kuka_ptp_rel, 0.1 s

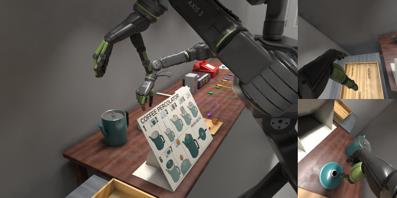R joints 64 65 -76 91 104 -51 -45, 492 -295 913, 1 0 -100, 51 86 1, 27, tips 16 17 124, 15 75 125, 6 43 73, -10 40 65, -21 39 59. L joints 114 58 -72 95 84 -97 36, 490 308 1284, 0 0 -100, -100 0 0, 96, tips 15 12 123, 21 -106 124, 4 -106 125, -13 -107 122, -28 -104 102. Torso joints 465. Base. Camera 391 873 1441, 7 -92 -38, -100 -6 -3

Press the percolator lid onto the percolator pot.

R: PTP_REL {A1 -1.13, A2 -0.77, A3 -1.40, A4 -2.17, A5 2.32, A6 0.95, A7 -4.91}
R: GRIP(31.0)
